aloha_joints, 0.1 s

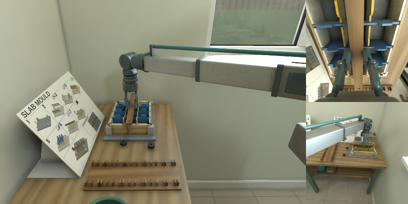R joints -56 86 218 216 0 -86 54, 547 739 103, 0 0 -100, 3 -100 0, 27. Torso joints 706. Base. Camera -334 623 567, 89 1 -45, 1 -100 1
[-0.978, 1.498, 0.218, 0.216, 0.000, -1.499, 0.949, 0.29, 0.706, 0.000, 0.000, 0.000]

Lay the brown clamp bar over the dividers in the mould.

[-0.978, 1.478, 0.218, 0.216, 0.000, -1.479, 0.949, 0.24, 0.706, 0.000, 0.000, 0.000]
